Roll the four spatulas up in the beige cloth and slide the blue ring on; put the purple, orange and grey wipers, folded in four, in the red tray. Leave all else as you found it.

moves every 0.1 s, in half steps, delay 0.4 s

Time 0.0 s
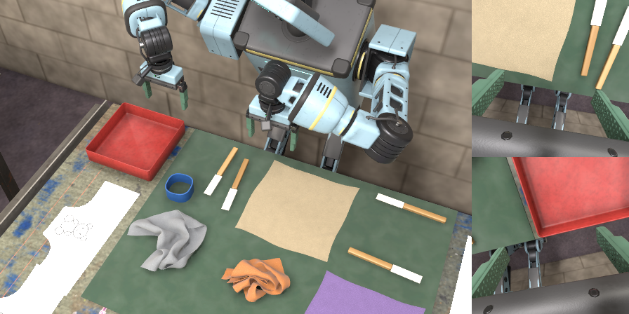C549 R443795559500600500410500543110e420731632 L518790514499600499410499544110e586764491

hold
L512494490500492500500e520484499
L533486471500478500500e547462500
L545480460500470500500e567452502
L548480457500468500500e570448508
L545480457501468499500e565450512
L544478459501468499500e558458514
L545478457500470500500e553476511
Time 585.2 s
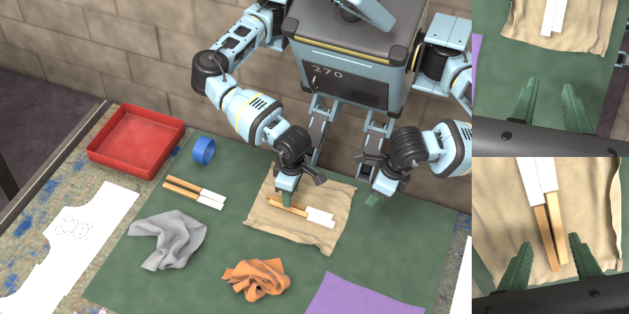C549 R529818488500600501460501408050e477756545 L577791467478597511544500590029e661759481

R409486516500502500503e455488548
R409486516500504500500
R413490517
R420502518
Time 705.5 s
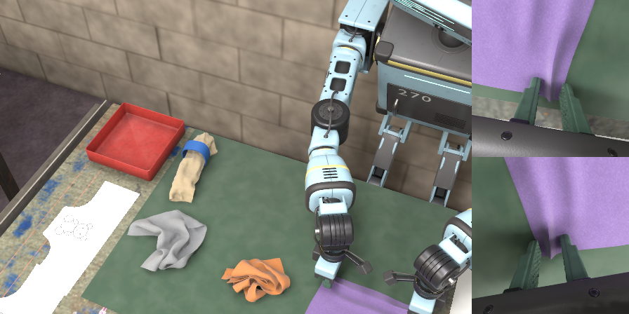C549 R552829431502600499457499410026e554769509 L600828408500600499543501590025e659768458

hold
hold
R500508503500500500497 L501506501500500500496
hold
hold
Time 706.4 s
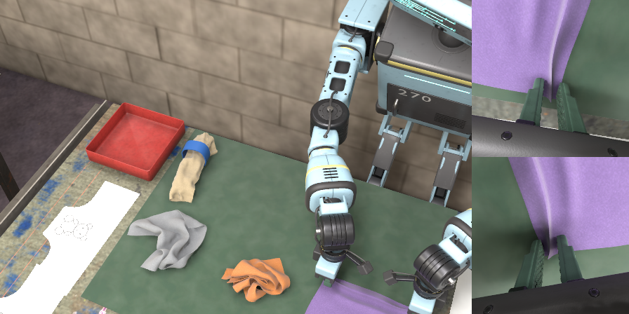C549 R552829431501600498457499410019e554769509 L600828408500600499543501590018e659768457

hold
R500508503501500499496 L500506500500500500497
L500506500500500500497
hold
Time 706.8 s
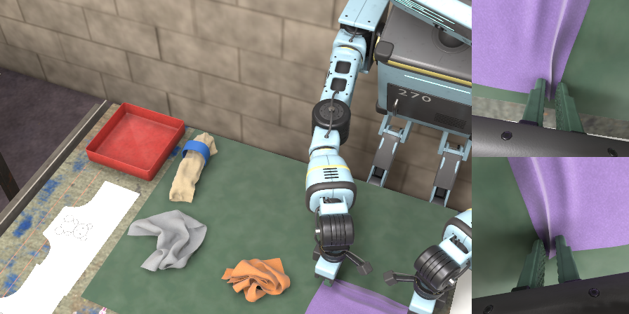C549 R552829431501600499456499410015e555769509 L600828408499600500543500590014e659768458

R499508501500500500497 L501506501501500499497
hold
L500506500
hold
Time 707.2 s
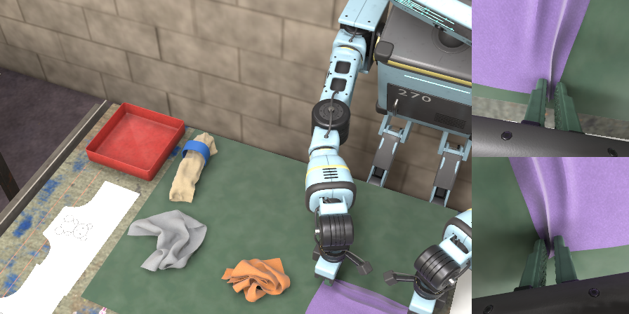C549 R552829431502600499456500410012e555769509 L600828408499600500543501590011e659768458

R500508503503500500497 L500506500500500500497
hold
R500508500501500499504 L500506500501500499504
hold
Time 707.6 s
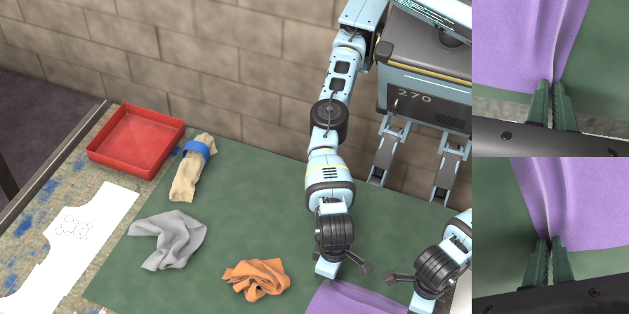C549 R552829431501600498457499410008e554769509 L600828408500600500543500590007e659768458

hold
hold
R499508501500500500495 L500506500500500500495
hold
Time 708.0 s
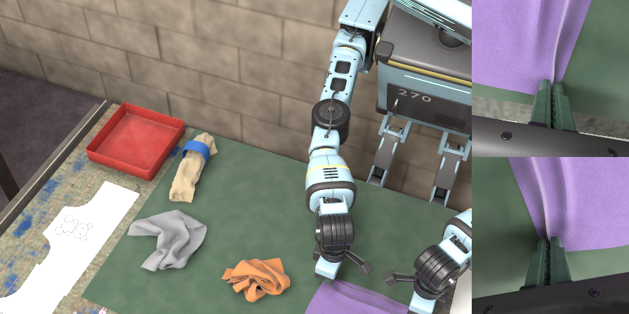C549 R552828431501600499457499410004e555769509 L600828408500600500543500590003e659768458

R500508500
hold
hold
hold
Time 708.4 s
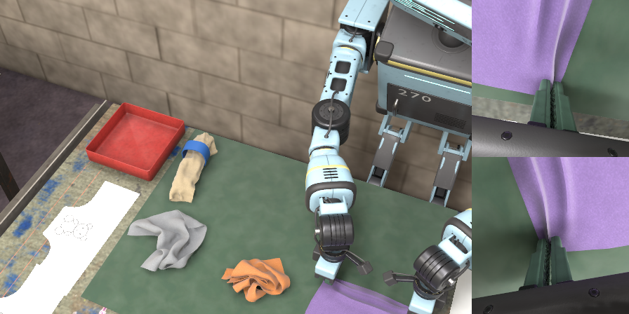C549 R552829431501600499457499410003e554769509 L600828408500600500543500590002e659768458

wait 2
R500500503503500500500 L501498501
R502492504 L502490504
R502484504501500501500 L503482506
R503478506 L504478507
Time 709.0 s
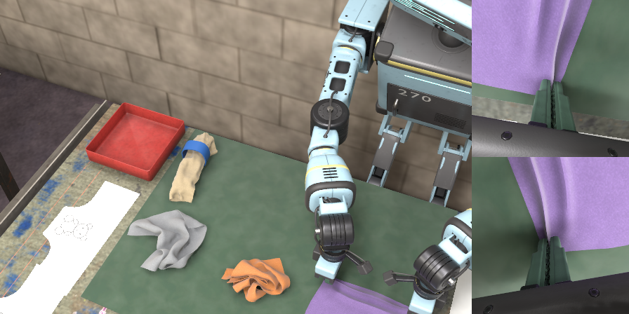C549 R552829431501600498457499410003e554769509 L600828408500600500543500590002e659768458

R509468517 L509468517501500501500
R514456529500502497500 L514458529503500503500e552472480
R515450536498500496500e433472531 L517452535503500506500
R517452535498500496500e447472530 L517454535
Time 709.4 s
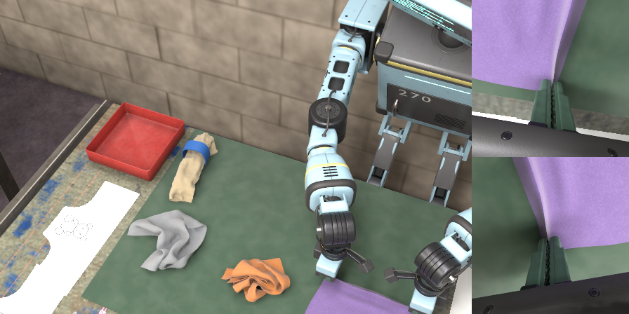C549 R552826432501600500457500410003e553768509 L600825409500600500543500590002e661767457

R517452535500500494500e456476530 L517452535503500503500
R517454535500500494500 L517454535504500504500
R517450535498500496500 L517452535504500504500
R517450535498500496500 L517452535503500503500
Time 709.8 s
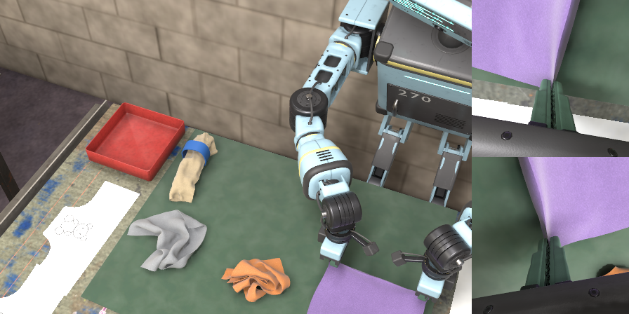C549 R555817438502600498457499410003e541764514 L603816415497600501543501590002e671762453

R515448531498500493500 L515450531503500506500
R514446526498500493500 L514446526503500506500
R512446525498500493500 L512446525503500506500
R512444525498500493500e484470518 L512444525504500507500
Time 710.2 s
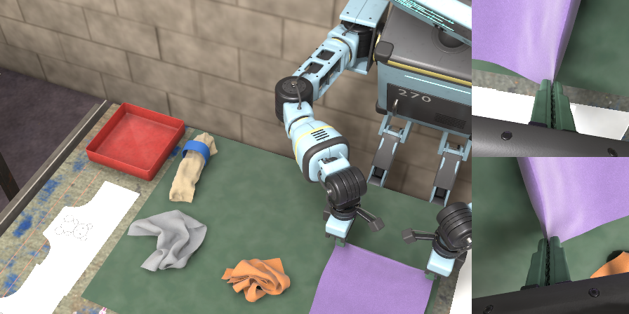C549 R559806446505600497456499410003e532759520 L607805423494600502543500590002e680757451

R512444525498500493500e486474515 L512444525506500505500
R512444525497500494500e486478517 L512444525504500504500e518472501
R511446527497500494500 L512446522503500506500e520472502
R511444524497500494500 L511444521503500506500e519476506
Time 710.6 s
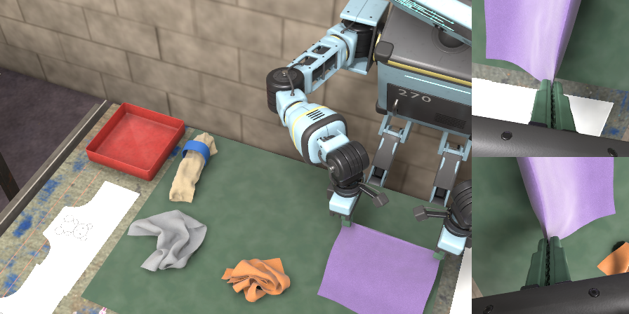C549 R562796451509599495456500410003e527755524 L609795428490599504543501590002e687752451

R508456518500500494500 L509456520503500506500
R505460513498498496500 L507460512502500504500
R505464510498500496500 L506464508503500503500
R505464510498500496500 L503464508503500503500
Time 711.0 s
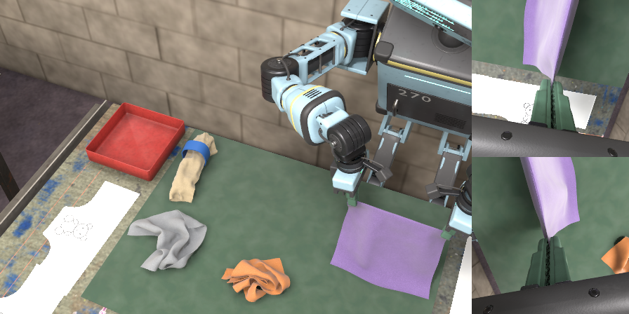C549 R565781458514599492456499410003e524749528 L612781434485599507543500590002e692747451

R505464510498500496500 L505464510502500504500
R505462510498500496500 L505464510502500504500
R505464510498500496500 L505464510502500504500
R503468508498500496500 L505468510502500504500
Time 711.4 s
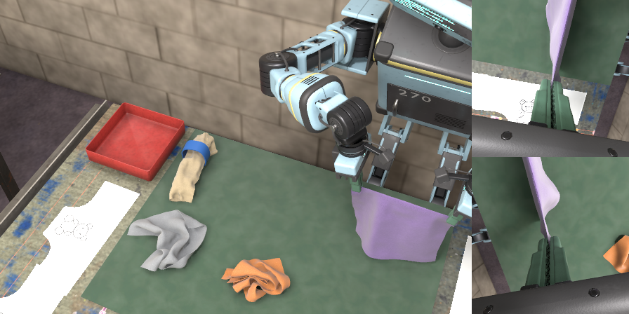C549 R566773461518598491456500410003e523745530 L614772437482598509543500590002e695744452

R500480506 L503480506
hold
R500500500
hold
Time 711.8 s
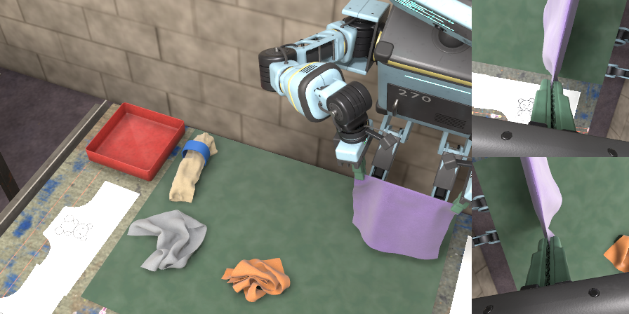C549 R567765463521597489456500410003e522742531 L615764440478597510543500590002e696741452

hold
hold
B500497500
B500493500
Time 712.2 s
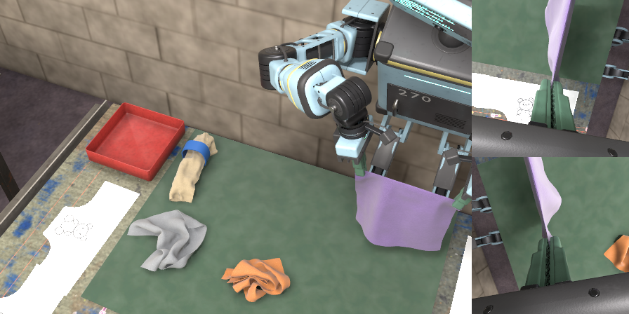C549 R567763463522597489456500410003e522741532 L615762440478597510543500590002e696740453

B500489500
B500485500
B500481500
B501478500
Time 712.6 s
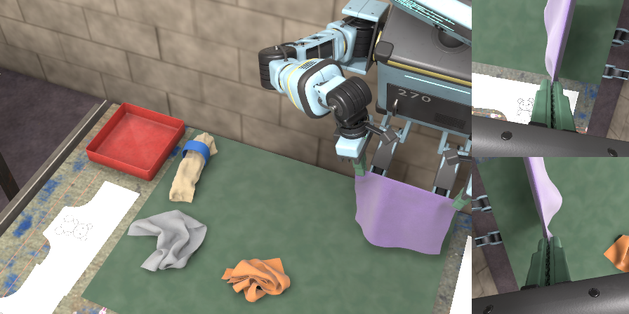C549 R567763463522597489457500410003e522741532 L615762440478597510543500590002e696740453

B501475500
B500472500
B500469500
B500467500
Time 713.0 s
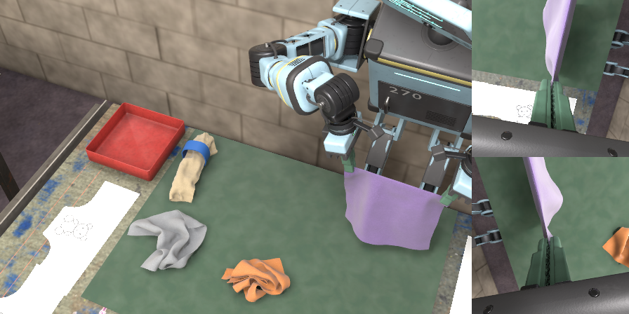C549 R560763467522597489456500410003e516741535 L608762444478597510543500590002e690740456

B501466500
B501465500
B500463500
B500463500
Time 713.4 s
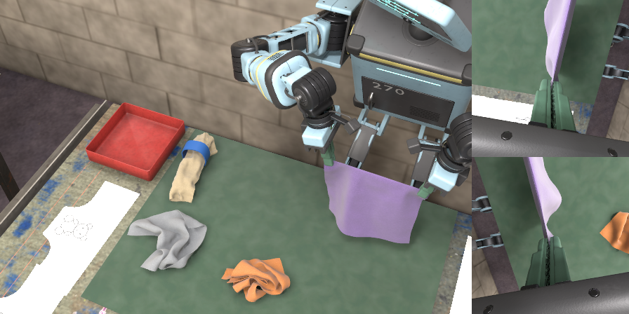C549 R549763472522597489456500410003e505742540 L596762449478597510543500590002e679740461

B501462500
B501463500
B500464500
B500466500
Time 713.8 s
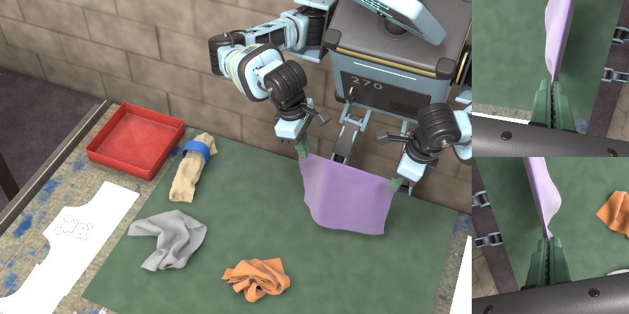C549 R534763479522597489456500410003e491742546 L582762456478597510543500590002e664740467

B501468500
B501470500
B500472500
B500475500
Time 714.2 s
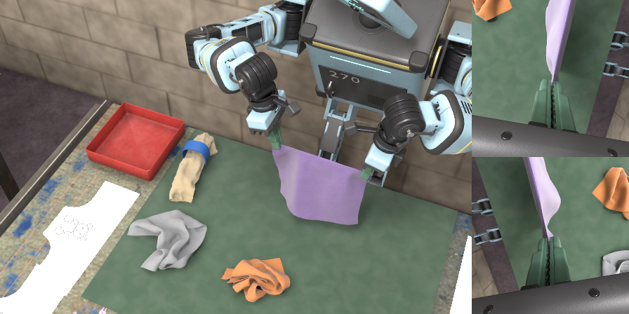C549 R519763486522597489456500410003e476742553 L567762463478597510543500590002e649740474

B500478500
B500482500
L503500497 B500486500
B501489500
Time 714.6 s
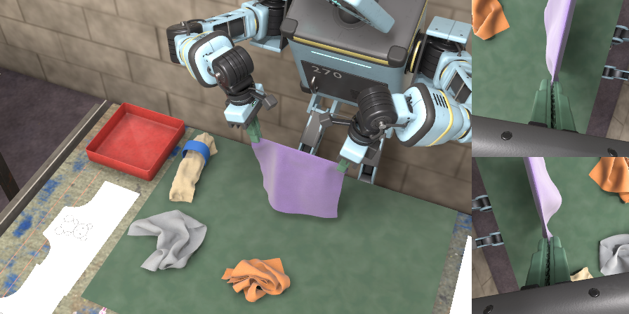C549 R507763491522597489456500410003e463742559 L555762468478597510543500590002e637740480

B500493500
hold
hold
hold
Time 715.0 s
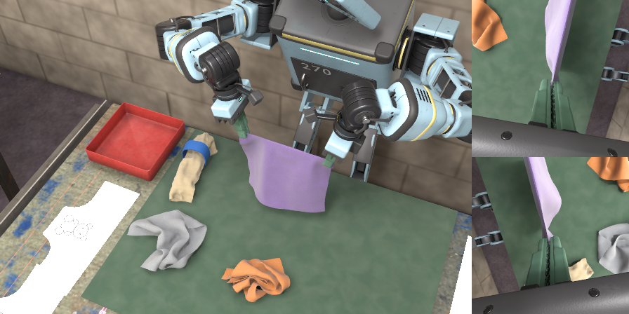C549 R500763495522597489456500410003e456742563 L548762471478597510543500590002e629740484

hold
hold
hold
hold
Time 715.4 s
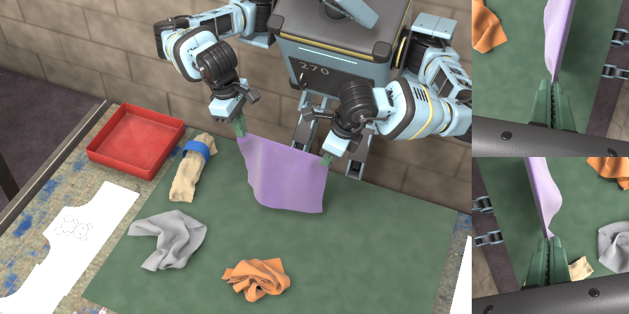C549 R500763495522597489456500410003e454742563 L547762472478597510543500590002e628740484

hold
R500500500
hold
hold
